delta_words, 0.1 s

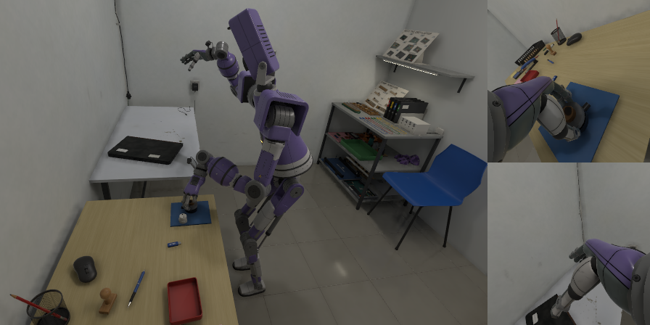R -296 292 1551, -70 67 -23, -50 -23 84, 96, tips 15 -12 123, 21 106 124, 4 106 125, -13 107 122. L -172 801 972, 0 100 -1, 34 1 94, 53, tips 14 -12 124, 25 -79 126, 6 -80 125, -10 -44 55. Base. Camera 847, 5 50 87, 100 -10 0

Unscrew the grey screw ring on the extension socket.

R right 0 L right 1 down 2 away 1 cw 1 open 2t500502500i500499500m500500500r500501500 B500500500
